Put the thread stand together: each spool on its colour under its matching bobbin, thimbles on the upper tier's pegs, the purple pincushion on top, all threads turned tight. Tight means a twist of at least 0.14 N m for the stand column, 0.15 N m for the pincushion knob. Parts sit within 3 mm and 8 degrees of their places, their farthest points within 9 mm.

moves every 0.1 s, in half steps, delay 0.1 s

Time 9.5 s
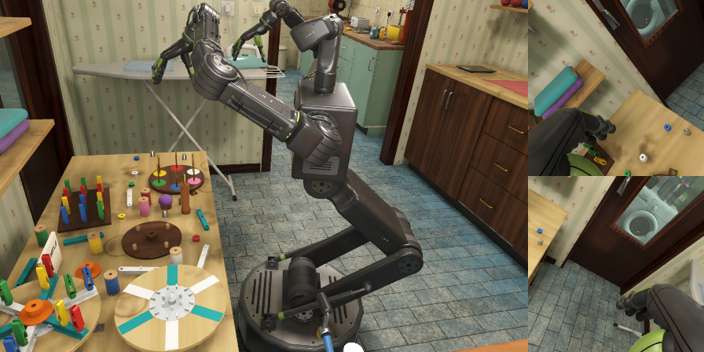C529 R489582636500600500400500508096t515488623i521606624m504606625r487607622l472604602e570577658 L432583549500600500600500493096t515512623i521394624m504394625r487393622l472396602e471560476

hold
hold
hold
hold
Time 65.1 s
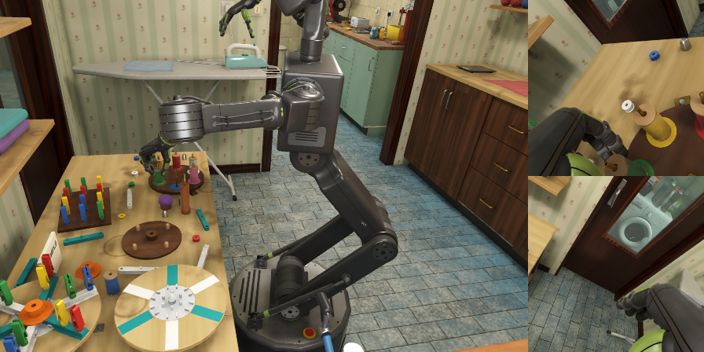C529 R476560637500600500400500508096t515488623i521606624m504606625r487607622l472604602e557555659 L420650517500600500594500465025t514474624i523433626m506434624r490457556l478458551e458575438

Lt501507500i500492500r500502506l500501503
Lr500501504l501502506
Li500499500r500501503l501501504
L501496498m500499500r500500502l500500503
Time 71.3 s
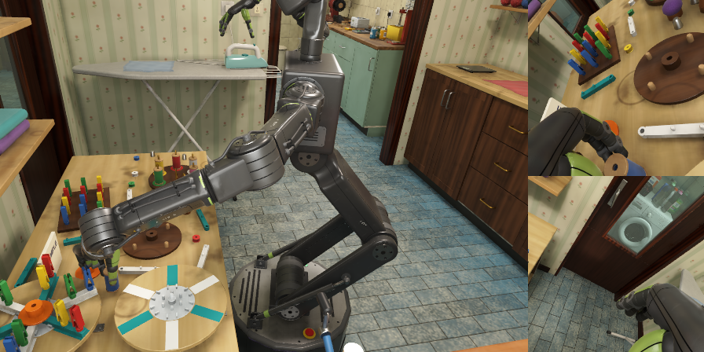C529 R476559636500600501400500508096t515488623i521606624m504606625r487607622l472604602e557555659 L421651402500600500558500418022t515472624i523435626m506436625r490457557l478459551e498579403

L508438551500498500500
L511460582
L513476596500498500500
L514484600
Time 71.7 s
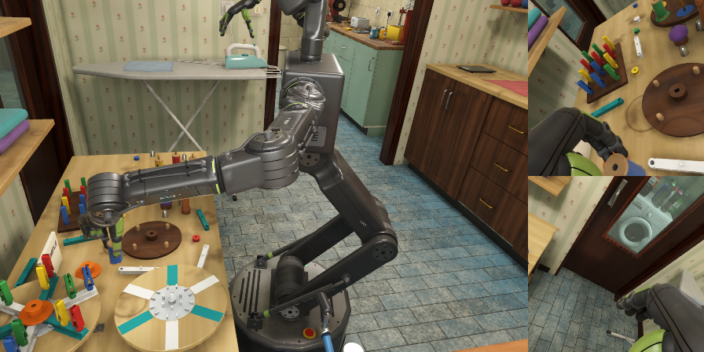C529 R476559636500600501400500508096t515488623i521606624m504606625r487607622l472604602e557555659 L422638413500600500559500419022t515472624i523435626m506436625r490457556l478459551e506577400

L513488602
L513486602500498500500
L513486602
L513486602502498501500
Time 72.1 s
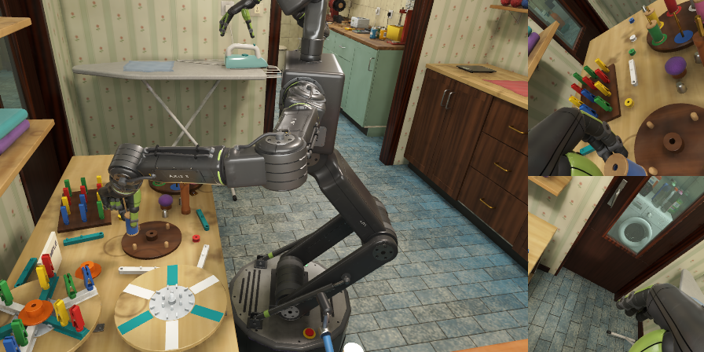C529 R476559636500600501400500508096t515488623i521606624m504606625r487607622l472604602e557555659 L425635435500600499560500420022t515472624i523435626m506436625r490457556l478459551e509577400

L513488602
L514488600e473486510
L514488600501498498500e464480513
L514488600
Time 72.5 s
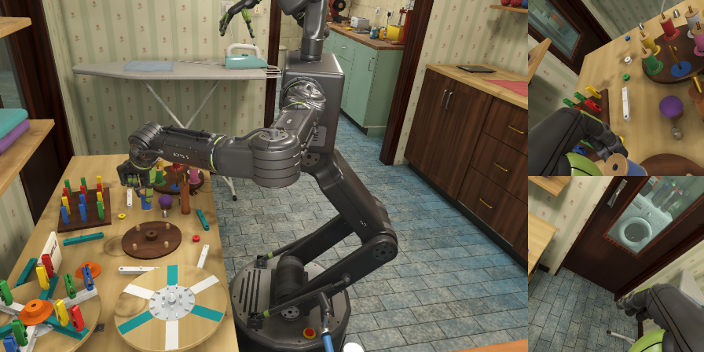C529 R476559636500600501400500508096t515488623i521606624m504606625r487607622l472604602e557555659 L428632461499600500560500420022t515472624i523435626m506436625r490457556l478459551e502574401

L514488600500498500500
L514486600
L514488600502498501500
L514488600e436470537
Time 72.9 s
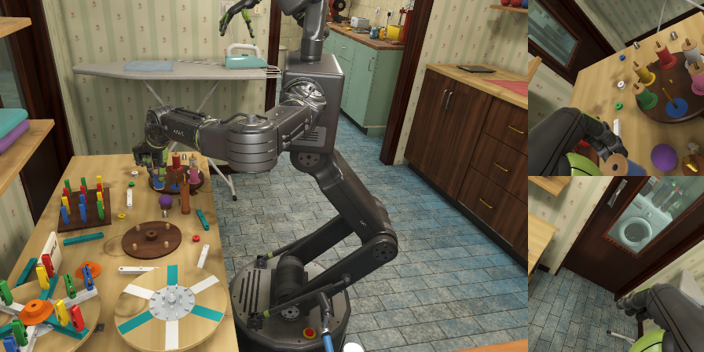C529 R476559637500600501400500508096t515488623i521606624m504606625r487607622l472604602e557555659 L431630480500600499561500421022t515472624i523435626m506436625r490457556l478459551e494571405

L514486598
L515488592501496498500
L511492578
L509498560
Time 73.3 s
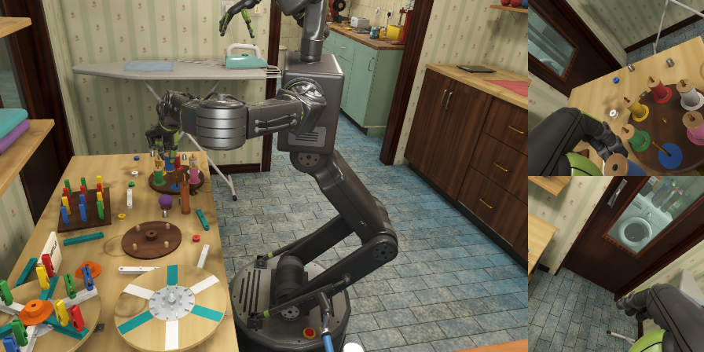C529 R476559637500600501400500508096t515488623i521606624m504606625r487607622l472604602e557555659 L434627504500600500563500422022t515472624i523435626m506436625r490457556l478459551e476565418

L507510541
L504518525
L500512511
hold
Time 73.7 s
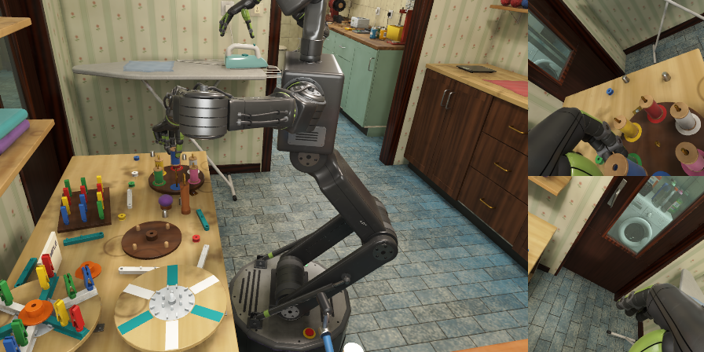C529 R476560637500600501400500508096t515488623i521606624m504606625r487607622l472604602e557555659 L435630513500600500563500422022t515472624i523435626m506436625r490457556l478459551e471565422

hold
hold
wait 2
L501498496
hold
